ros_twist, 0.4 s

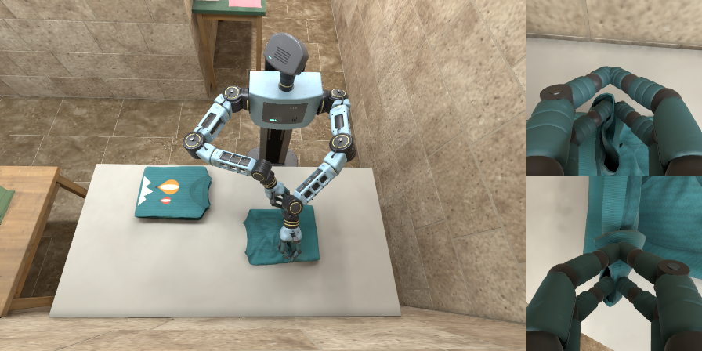R 510 1 193, 33 47 -82, 15 -88 -45, 0, tips 18 0 130, 19 8 133, -19 8 130, -19 -6 131. L 738 17 200, 80 0 -60, 4 -100 6, 0, tips 19 1 130, 19 -7 133, -19 -8 131, -19 7 131. Base. Camera 836 -121 1226, -40 3 -91, -1 100 3

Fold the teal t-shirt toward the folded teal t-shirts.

right_twist: {linear: {x: -0.024, y: 0.017, z: 0.002}, angular: {x: 0.00, y: 0.00, z: 0.00}}
right_gripper: {position: 0.000}
right_thumb: {thumb_x: 0.000, thumb_y: 0.000, thumb_z: 0.000}
right_index: {index_x: 0.000, index_y: 0.000, index_z: 0.000}
right_middle: {middle_x: 0.000, middle_y: 0.000, middle_z: 0.000}
right_ring: {ring_x: 0.000, ring_y: 0.000, ring_z: 0.000}
left_twist: {linear: {x: -0.024, y: 0.019, z: 0.000}, angular: {x: 0.00, y: 0.00, z: 0.00}}
left_gripper: {position: 0.000}
left_thumb: {thumb_x: 0.000, thumb_y: 0.000, thumb_z: 0.000}
left_index: {index_x: 0.000, index_y: 0.000, index_z: 0.000}
left_middle: {middle_x: 0.000, middle_y: 0.000, middle_z: 0.000}
left_ring: {ring_x: 0.000, ring_y: 0.000, ring_z: 0.000}
cmd_vel: {linear: {x: 0.022, y: -0.019}, angular: {z: 0.000}}
